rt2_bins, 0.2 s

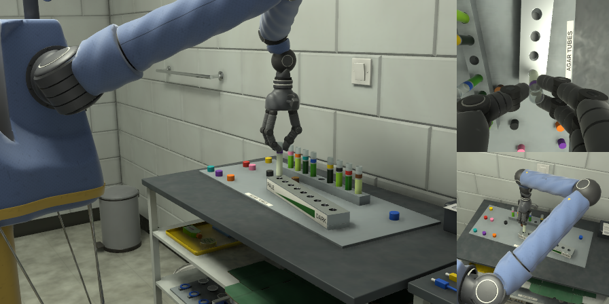R 733 -193 161, -4 1 -100, -97 22 4, 7, tips 0 -15 176, 15 15 178, -15 15 178. Camera -297 -1522 523, 52 83 -22, 84 -54 -3

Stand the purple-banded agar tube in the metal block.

0 129 130 122 128 128 128 255 128 128 128 128 128 128 128 128 128
